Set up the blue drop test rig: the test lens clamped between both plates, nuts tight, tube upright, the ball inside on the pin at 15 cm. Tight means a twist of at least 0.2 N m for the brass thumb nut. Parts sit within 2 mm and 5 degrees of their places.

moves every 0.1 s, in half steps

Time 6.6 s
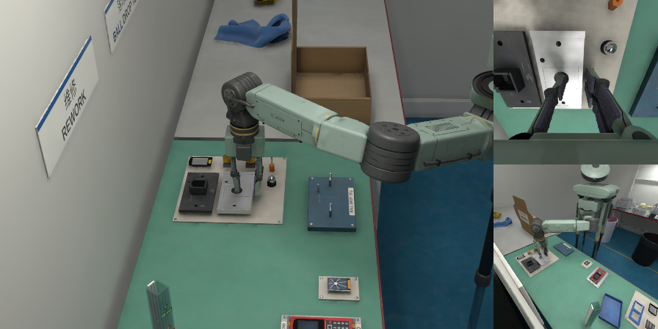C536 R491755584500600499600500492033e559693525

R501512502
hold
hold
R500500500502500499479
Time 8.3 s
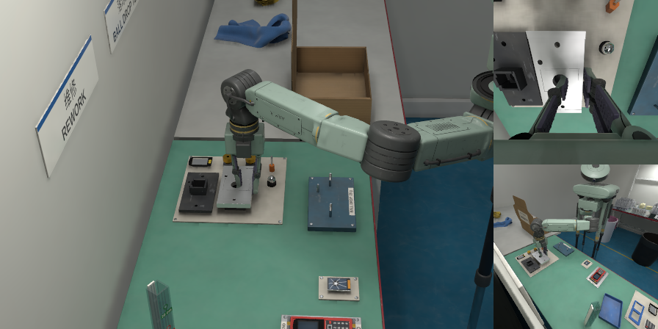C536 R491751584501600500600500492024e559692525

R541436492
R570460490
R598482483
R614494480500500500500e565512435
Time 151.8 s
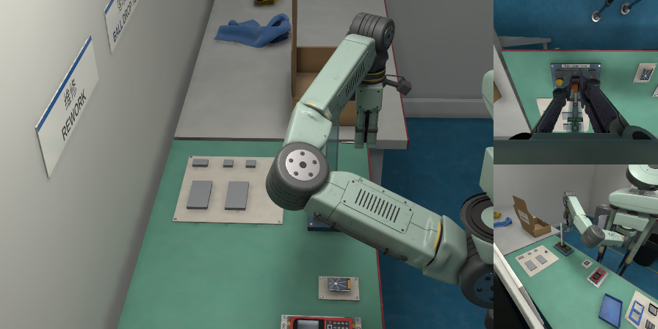C536 R555718574500600500491500400012e515686499

R493500499500500500500e499496494
hold
hold
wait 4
R501500502
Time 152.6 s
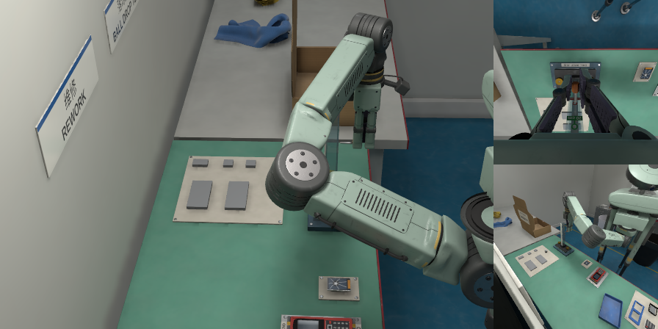C536 R554718574500600500491500400012e515686498

R499500503
R495500503
R491500500
R491500500
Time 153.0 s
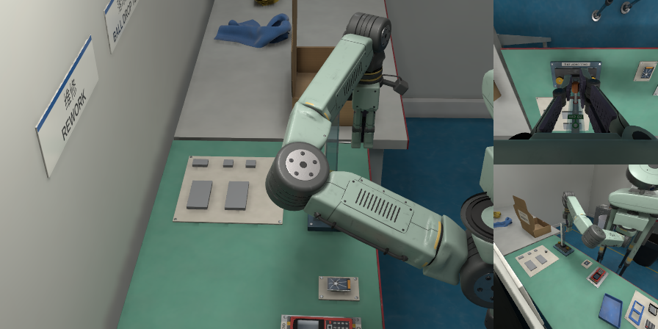C536 R554718574500600500491500400012e515686498

R491500500
R491500500
R489500501
R489500501
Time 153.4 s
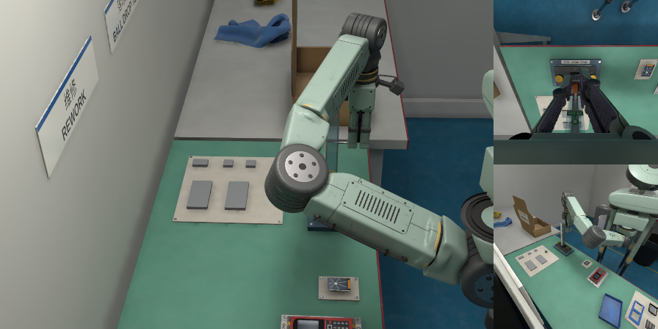C536 R551718574500600500491500400012e514686497

R489500501
R489500501
R489500501
R489500501
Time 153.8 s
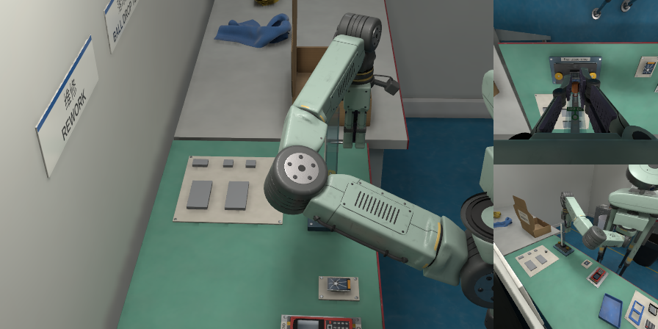C536 R549718574500600500491500400012e514686496

R487500501
R487500501
R489500501
R489500501
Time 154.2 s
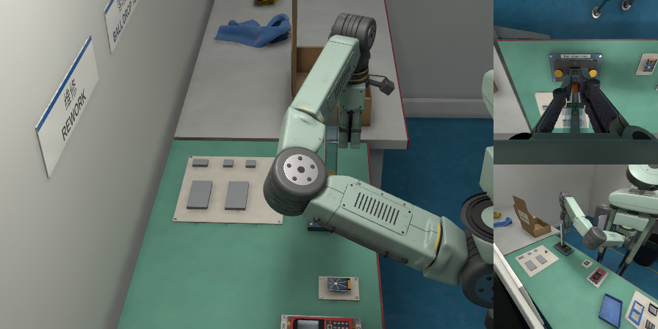C536 R547718575500600500491500400012e514687496

R491500500
R496500500
hold
hold
R500502500
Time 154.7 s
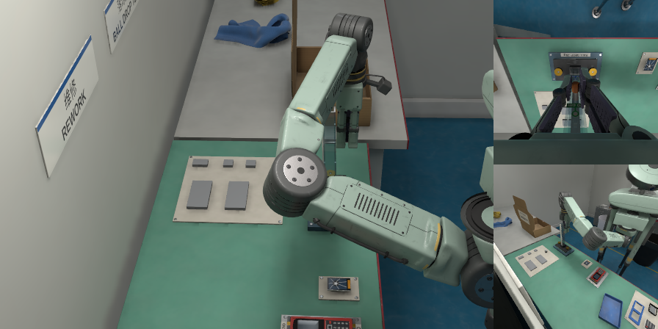C536 R546718575501600500491500400012e514687496

R503502501
R504502500
R506502499
R506500499
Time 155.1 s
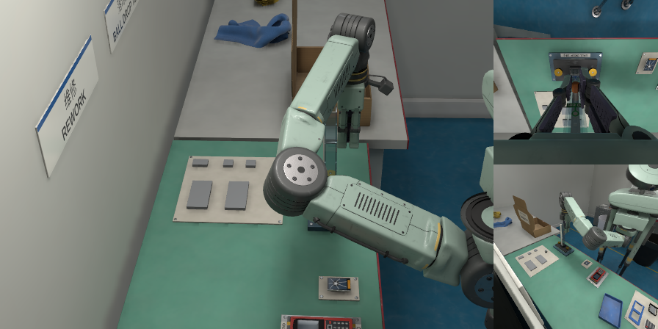C536 R546718575500600500491500400012e514687496

R504500500500500500510
R503500501
hold
hold
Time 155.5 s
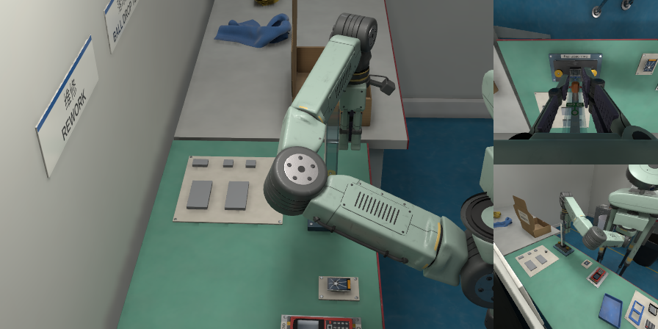C536 R547718575500600500491500400022e514687496

hold
hold
R515500500
R532500498500500500507
R549502506
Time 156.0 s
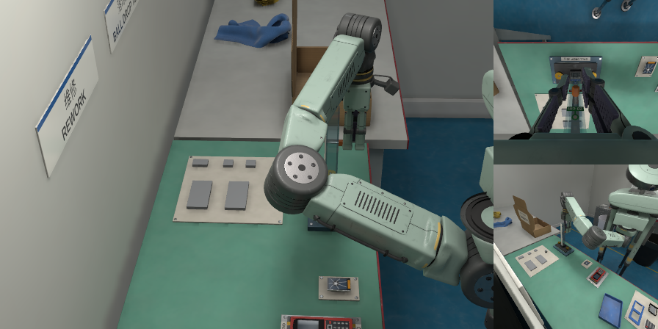C536 R550718574500600500491500400022e514686497

R555504519
R540510552
R512516583
R477528594
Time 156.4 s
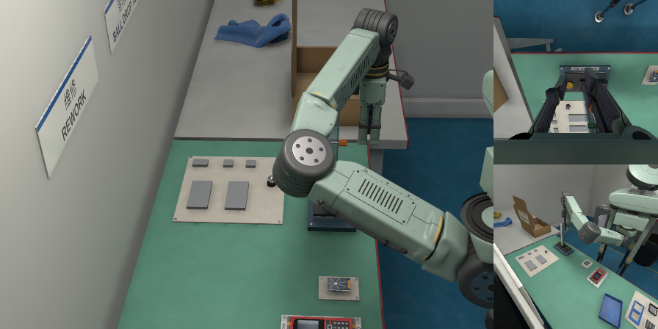C536 R558720585500600500491500400029e519685508

R445540587
R415548559
R393552530
R384548505
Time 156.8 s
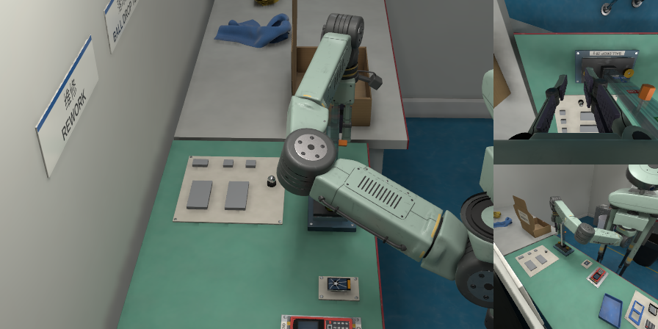C536 R542730598500600499491499400029e519691514

R383548495
R386546491
R389546489
R405538491
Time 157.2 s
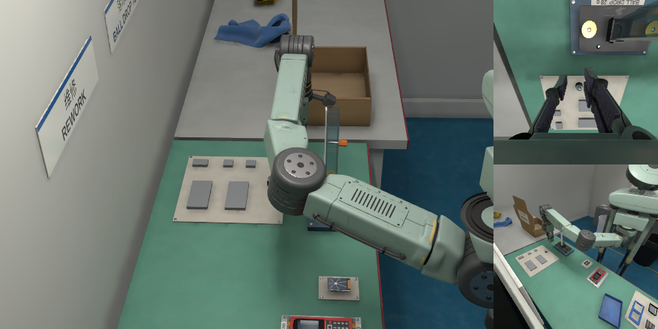C536 R517740597500600500491500400029e515697508

R429528493
R451520494
R470512496
R487506500
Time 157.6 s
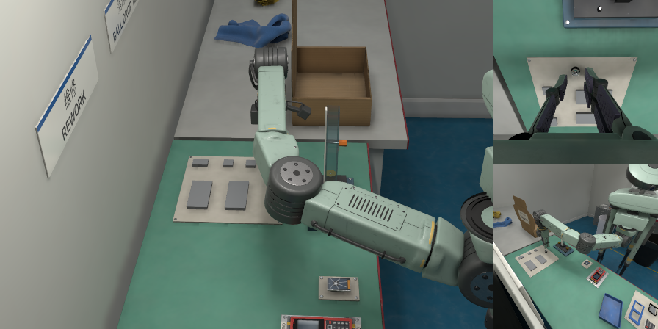C536 R506744595500600500491500400029e514700507

hold
R500500500
hold
hold
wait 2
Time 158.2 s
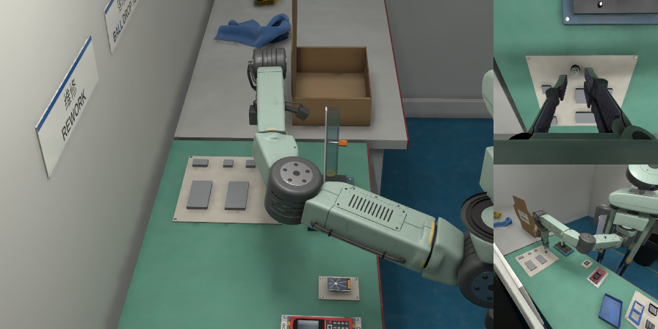C536 R505745595500600500491500400029e513700507

R498514501
R499530503
R498546501
R498552501
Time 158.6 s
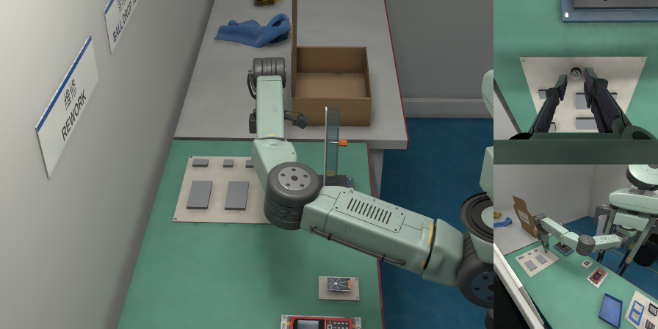C536 R505752596500600500491500400029e513703507

R500542500
R500526500
R500512500
hold
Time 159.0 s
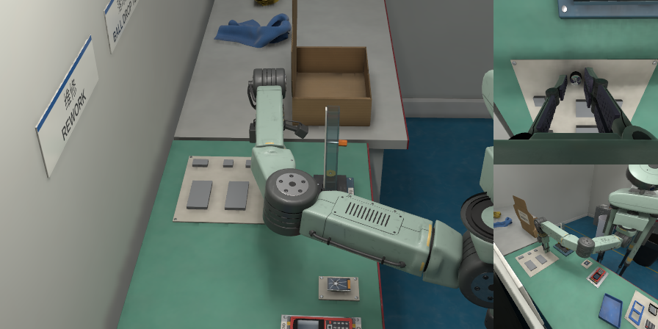C536 R505757596500600500491500400029e512706506

R500500500
R500500500500500500483
hold
R500500500
hold
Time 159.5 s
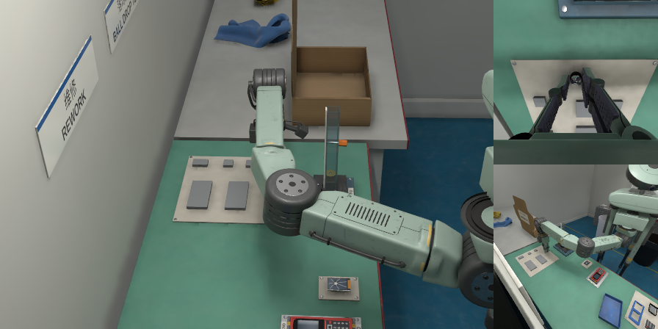C536 R505757596500600500491500400022e512706506

hold
hold
hold
hold
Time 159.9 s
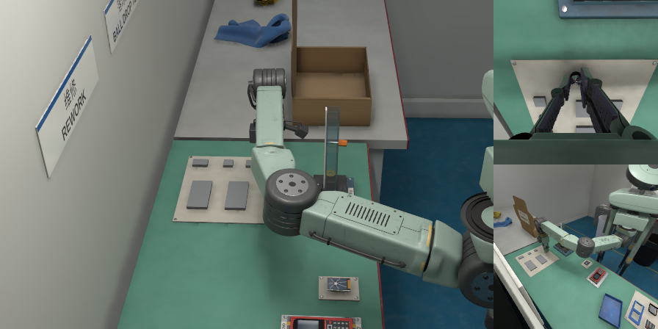C536 R505757596500600500491500400016e512706506

R500484500
R500464500
R500434500
R500408500
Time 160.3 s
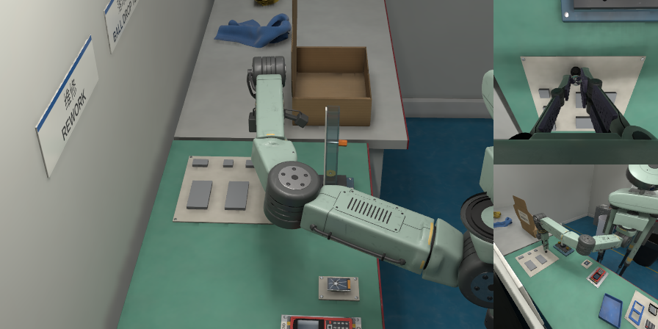C536 R505747596500600500491500400016e513702507

R500384500
R502378499
R502372499
R507376497
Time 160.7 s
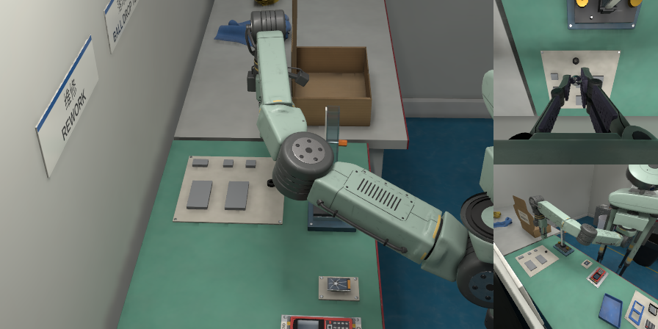C536 R505723596500600500491500400016e518689510

R521380488
R536386479
R558406464
R579426452
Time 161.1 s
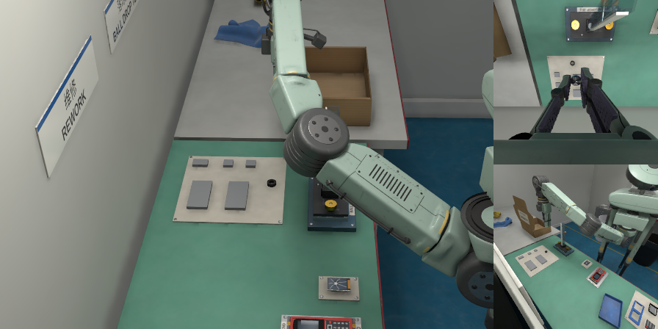C536 R515697590499600500491500400016e523677510

R590454443
R596474440
R586494447
R565506459
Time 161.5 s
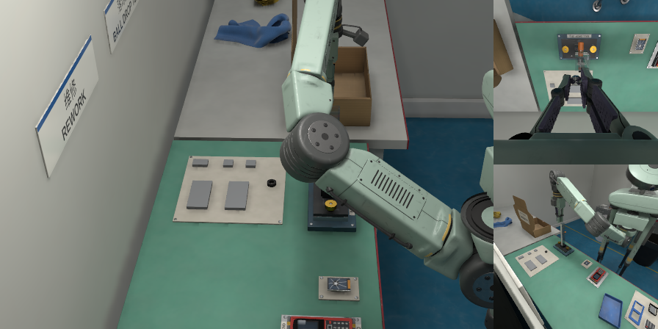C536 R534692578499600501491500400016e522672499

R539516475
R519520489
R505514497
R502506499
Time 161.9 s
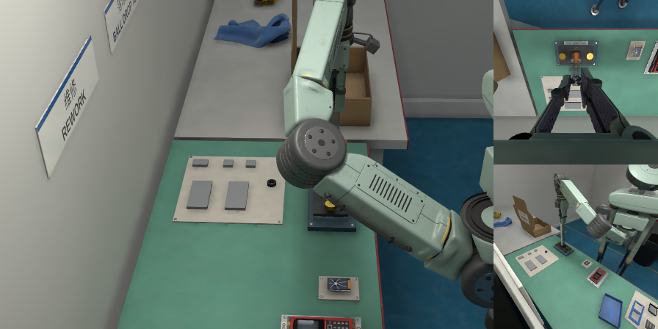C536 R538695576500600500491500400016e520673496

hold
hold
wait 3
R500500500500500500511
hold
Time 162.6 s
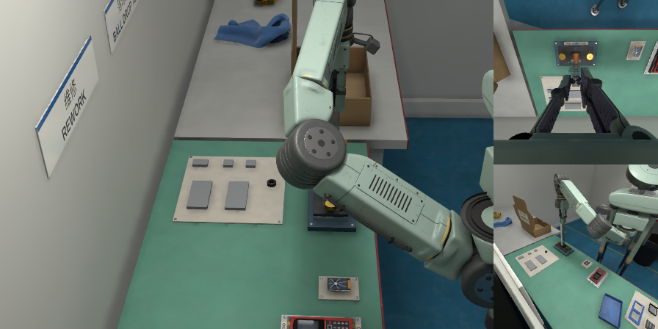C536 R538695576500600500491500400018e520673496

hold
hold
R506494499500500500540
R517484499500500500540
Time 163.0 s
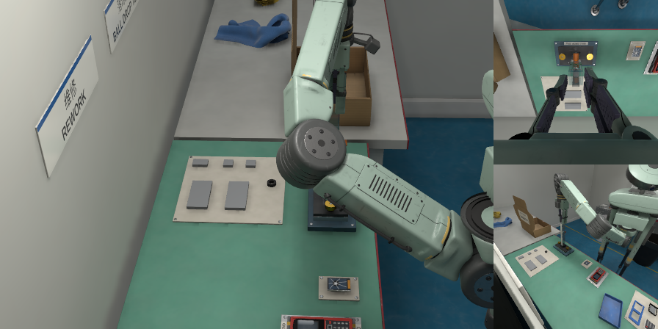C536 R539695576500600500491500400031e521673496

R545484497500500500539
R581494494
R597502490e516478506
R594504490
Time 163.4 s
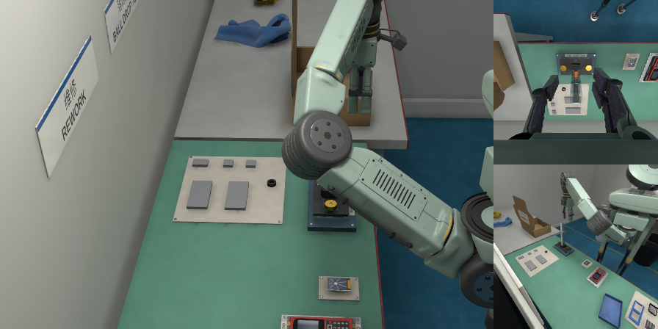C536 R553693574499600500491500400064e523669498

R574504492
R549504497
R528502498
hold
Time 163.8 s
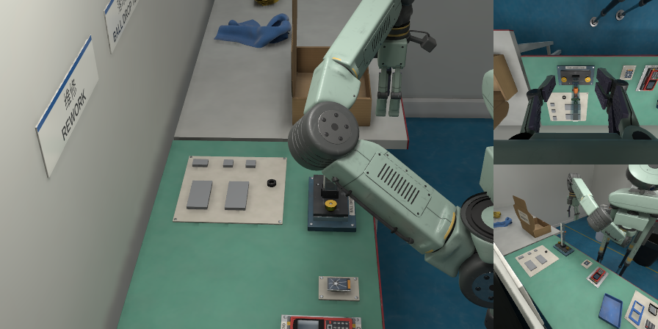C536 R565694573499600500491500400070e526667500

R502500499
hold
hold
hold
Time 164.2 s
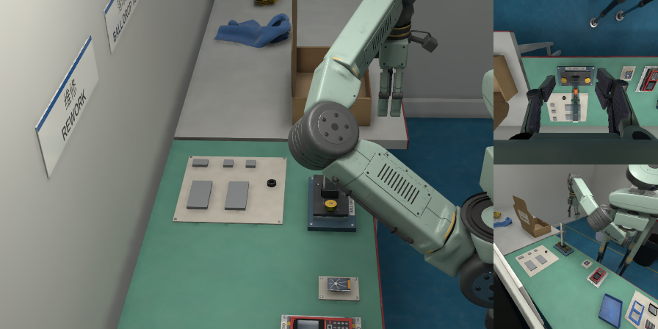C536 R565694573500600500491500400070e526667500

hold
hold
hold
hold
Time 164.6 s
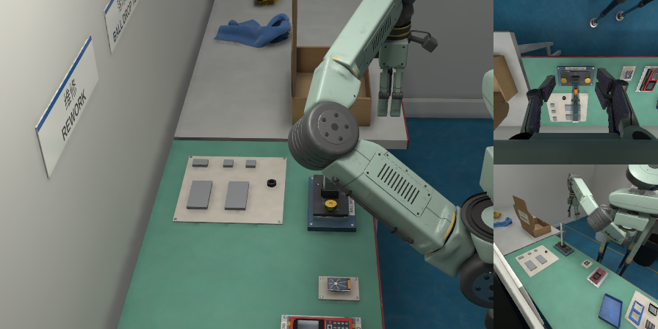C536 R565694573500600500491500400070e526667500

done
